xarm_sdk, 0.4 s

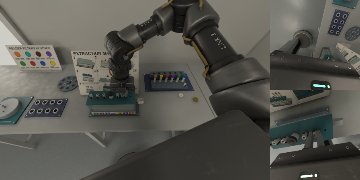R 454 -92 152, 1 0 -100, -34 -94 0, 13. L 420 420 381, -1 0 -100, 92 -39 0, 110. Base. Head -21 52. Camera 120 -27 621, 57 -22 -79, -36 -93 0
right.set_servo_cartesian([453.9, -91.6, 151.9, -179.8, -0.5, -20.0])
right.set_gripper_position(100)
left.set_servo_cartesian([419.8, 419.7, 380.8, -179.8, 0.3, 67.1])
left.set_gripper_position(850)
base.move(0.0, 0.0, 0.0)
head.move(-21.2, 51.9)

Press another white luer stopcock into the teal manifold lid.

right.set_servo_cartesian([454.0, -92.3, 149.6, -179.8, -0.4, -20.0])
right.set_gripper_position(177)
left.set_servo_cartesian([420.1, 419.8, 380.3, -179.8, 0.3, 67.1])
head.move(-21.1, 51.9)
